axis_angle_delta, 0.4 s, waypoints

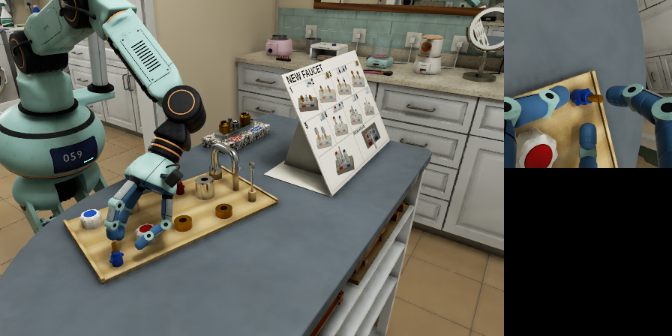R 642 -216 897, 9 -71 -70, -80 -47 38, 40, tips 0 -28 147, 24 14 146, -24 14 146. Camera 1140 -494 1292, -55 70 -45, 79 62 0

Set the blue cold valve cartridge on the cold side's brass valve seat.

position: 0.1 -2.4 -2.0; rotation: 0.00 -0.05 -1.00 1.1; gripper: 4.0; thumb: 0.0 0.0 0.0; index: 0.0 0.0 0.0; middle: 0.0 0.0 0.0
